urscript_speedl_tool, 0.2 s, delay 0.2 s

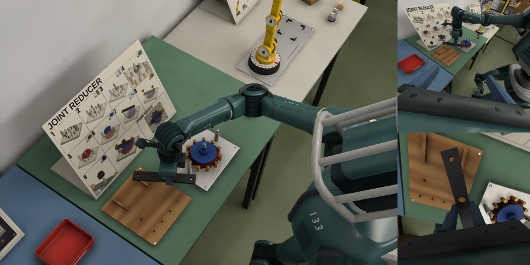R -30 1267 731, 0 100 0, 8 0 100, 29. L 8 1042 310, 7 51 86, 99 3 -11, 110. Base. Camera 1363, 4 82 58, 100 -4 0

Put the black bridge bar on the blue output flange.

speedl(in_tool([-0.123, 0.111, -0.034, -0.01, 0.01, -1.02]), a=5) # right
rq_move(253) # right
speedl(in_tool([0.000, 0.000, 0.000, 0.00, 0.00, 0.00]), a=5) # left
rq_move(0) # left
set_base([0.000, 0.000, 0.00])
